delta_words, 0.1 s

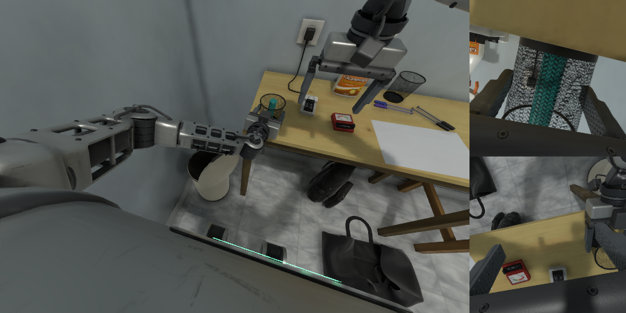R 214 229 298, 0 100 0, -96 0 29, 110. L 133 392 457, 42 15 90, -91 0 42, 81. Camera 1163, 0 84 55, 100 0 0

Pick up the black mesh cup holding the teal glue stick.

L right 0 tipaway 0 close 9
